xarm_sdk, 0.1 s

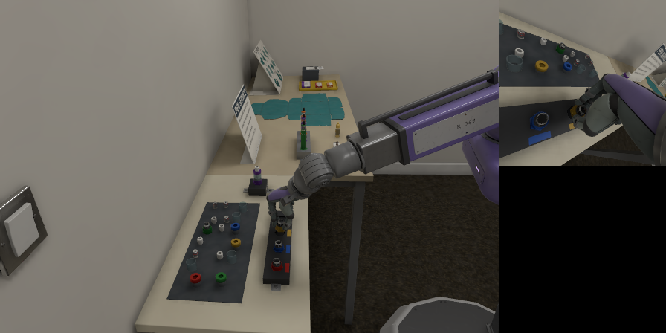R 624 197 50, 0 0 -100, 84 -55 0, 19, tips 15 28 122, 24 61 123, 6 63 123, -8 28 64, -17 31 56. Base. Camera 423 1030 671, 28 -84 -46, -96 -29 -6
arm.set_servo_cartesian([624.2, 197.3, 49.8, -179.9, -0.1, 56.9])
arm.set_gripper_position(169)
arm.move_thumb(14.6, 28.2, 121.8)
arm.move_index(24.1, 60.6, 122.5)
arm.move_middle(6.1, 62.9, 122.7)
arm.move_ring(-8.0, 28.3, 64.5)
arm.move_little(-16.7, 31.0, 56.0)
base.move(0.0, 0.0, 0.0)

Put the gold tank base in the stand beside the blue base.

arm.set_servo_cartesian([624.8, 197.2, 48.0, -180.1, 0.1, 56.4])
arm.set_gripper_position(34)
arm.move_thumb(16.2, 44.6, 116.4)
arm.move_index(22.0, 52.0, 120.7)
arm.move_middle(6.2, 54.7, 119.7)
arm.move_ring(-8.2, 28.4, 62.8)
arm.move_little(-16.3, 30.9, 56.8)
base.move(0.1, -0.1, 0.0)
